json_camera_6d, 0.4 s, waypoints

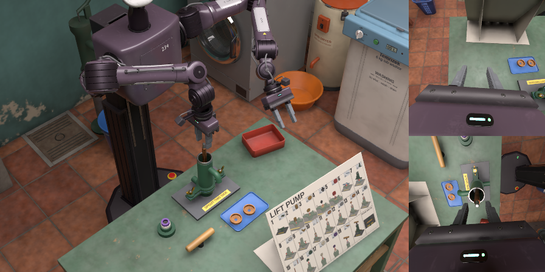R -2 17 1755, 3 71 71, -64 -53 55, 40. L 310 -51 1917, 40 91 6, -84 40 -36, 46. Base. Camera 1547, -3 -70 -71
{"right": {"position": [-0.002, 0.017, 1.755], "rotation": [-0.764, 0.474, -0.437, -0.644, -0.527, 0.554], "gripper": 0.040}, "left": {"position": [0.310, -0.051, 1.917], "rotation": [0.353, -0.093, -0.931, -0.845, 0.396, -0.360], "gripper": 0.046}, "base": [0.000, 0.000, 0.000]}

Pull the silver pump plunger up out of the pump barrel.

{"right": {"position": [-0.001, 0.027, 1.766], "rotation": [-0.764, 0.474, -0.438, -0.644, -0.528, 0.554], "gripper": 0.040}, "left": {"position": [0.310, -0.051, 1.917], "rotation": [0.353, -0.093, -0.931, -0.845, 0.397, -0.360], "gripper": 0.046}, "base": [0.000, 0.000, 0.000]}
